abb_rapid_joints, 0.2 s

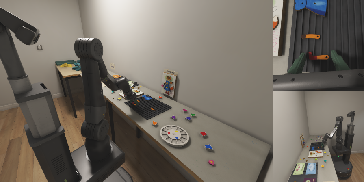R joints -28 14 118 -31 27 56, 463 91 835, 46 -3 -89, -5 -100 0, 65. Torso joints 278. Base. Camera -177 -565 1342, 65 64 -40, 70 -72 -1
MoveAbsJ [-27.9,13.9,118.4,-31.4,27.3,56.2], vmax, fine, tool0;
g_MoveTo 65.4;
Set_torso [277.8];
Set_base [0.0,0.0,0.0];

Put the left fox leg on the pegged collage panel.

MoveAbsJ [-27.8,14.7,119.0,-32.9,26.0,57.7], vmax, fine, tool0;
g_MoveTo 61.5;
